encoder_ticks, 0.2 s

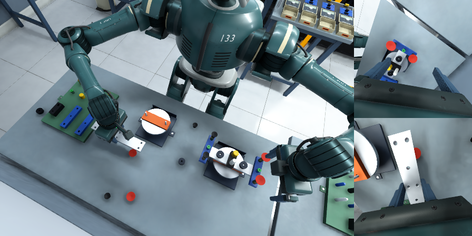R joints 80 41 -82 100 -98 93 -33, 470 -176 87, 0 -2 -100, 100 2 0, 40. L joints 93 70 -76 108 -83 107 -31, 408 346 216, -1 1 -100, 94 33 -1, 110. Torso joints 401. Base. Camera 629 108 757, -44 -15 -89, -43 90 6
2953,2512,1118,3181,931,3111,1670,40,3109,2840,1188,3279,1102,3264,1698,110,401,0,0,2048

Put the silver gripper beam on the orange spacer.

2972,2502,1116,3282,960,3132,1787,28,3108,2841,1188,3280,1101,3263,1698,110,401,0,0,2048
